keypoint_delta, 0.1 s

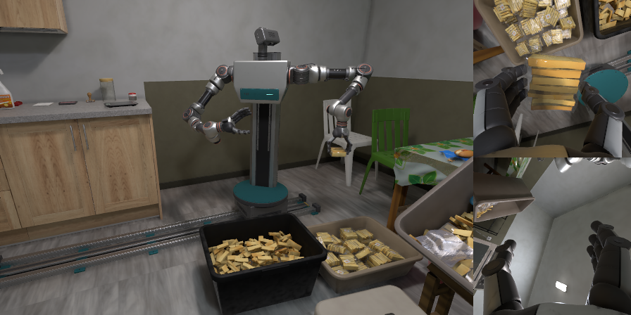R 59 310 1511, 93 -26 -28, 3 -68 73, 122, tips 0 -71 145, 23 69 147, 0 69 147, -23 69 147. L 610 502 1570, 0 100 1, -99 0 13, 83, tips 0 54 144, 23 -47 146, 0 -47 146, -23 -48 146. Base. Camera 1205, 0 33 94, 100 0 0

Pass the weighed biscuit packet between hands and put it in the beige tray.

R500527500500497503500503497t500501500i500499500m500499500r500500500 L500526500515500498485500502t500490500i500506500m500506500r500507500 B500500500
